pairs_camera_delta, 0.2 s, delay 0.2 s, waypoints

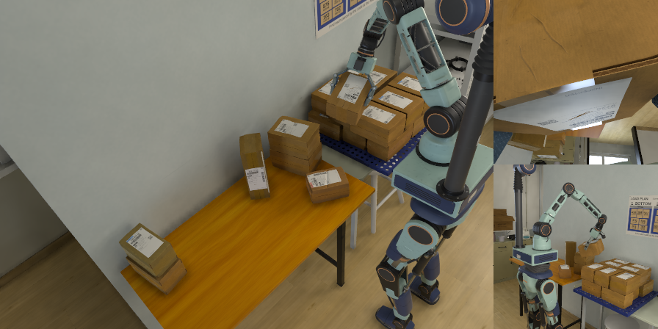R 419 -268 1591, -23 87 43, 85 39 -34, 135. Base. Camera 2027, -16 -71 -68

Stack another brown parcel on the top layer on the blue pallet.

position x=+65 y=-56 z=+48 rotation rx=-10.9 ry=+6.2 rz=+8.9 grip=-6 | base forward=+0 left=+0 turn_left=+0.0
